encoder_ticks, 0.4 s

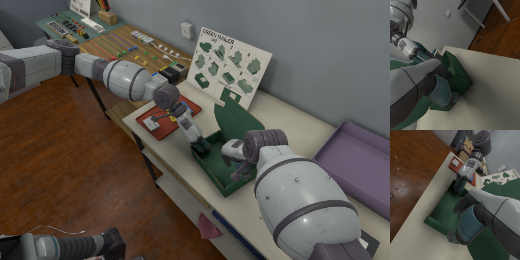R joints 97 52 -96 112 82 -48 -30, 607 -116 101, 13 -14 -98, 6 99 -13, 56, tips 22 22 153, 30 103 156, 6 94 154. L joints 74 54 -81 111 84 -31 -63, 602 85 35, 39 -17 -90, 16 98 -11, 3, tips 23 -46 152, 30 -70 153, 5 -69 153. Torso joints 486. Base. Camera 295 -381 778, 33 57 -75, 81 -58 -7
3152,2636,953,3327,2977,1504,1707,56,22,22,153,30,103,156,6,94,154,2888,2668,1125,3310,3002,1697,1336,3,23,-46,152,30,-70,153,5,-69,153,486,0,0,2048

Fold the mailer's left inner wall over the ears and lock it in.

3205,2482,952,3247,3002,1388,1810,52,21,22,153,29,95,155,6,94,155,2885,2667,1123,3309,2999,1699,1336,1,23,-75,139,29,-57,147,6,-59,148,488,0,0,2048
